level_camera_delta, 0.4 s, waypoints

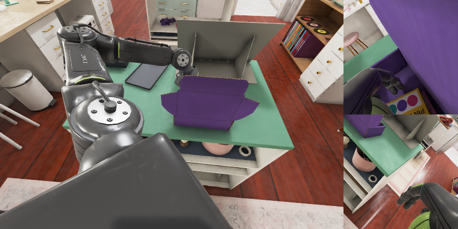R 520 317 -6, 0 100 -1, -14 1 99, 66, tips 15 6 124, 24 88 126, 6 87 125, -10 40 66, -22 39 60. L 119 465 378, -4 98 -18, -98 0 22, 70, tips 15 -4 125, 24 -89 125, 6 -89 125, -10 -41 63, -22 -40 56. Base. Head 58 52. Camera 1230, 0 79 61, 100 0 0

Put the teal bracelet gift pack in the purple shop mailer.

R500500500500500500499t500499500i500500500m500500500r500500500l500500500 L500482501500500500501t500501500i500499500m500500500r500500503l501500502 B500500500
